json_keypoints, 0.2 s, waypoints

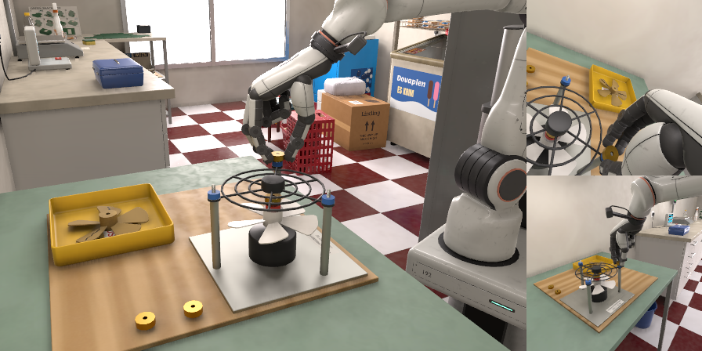R 468 -247 992, 1 1 -100, 66 -76 0, 17, tips 21 47 176, 34 86 178, 8 86 178, -14 61 79, -31 60 72. Base. Camera 1065 313 1272, -65 -66 -37, -71 70 0
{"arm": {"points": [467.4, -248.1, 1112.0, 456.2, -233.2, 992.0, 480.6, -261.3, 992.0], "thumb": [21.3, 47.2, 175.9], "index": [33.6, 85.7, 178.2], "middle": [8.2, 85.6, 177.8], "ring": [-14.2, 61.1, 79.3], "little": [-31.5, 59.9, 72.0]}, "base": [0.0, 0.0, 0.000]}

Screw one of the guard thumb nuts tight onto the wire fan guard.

{"arm": {"points": [471.3, -247.4, 1112.0, 470.1, -236.3, 992.0, 472.4, -258.2, 992.0], "thumb": [25.3, 77.6, 164.5], "index": [30.6, 68.7, 172.2], "middle": [8.2, 71.0, 171.4], "ring": [-14.8, 60.8, 79.4], "little": [-30.9, 59.8, 72.0]}, "base": [0.0, 0.2, 0.000]}
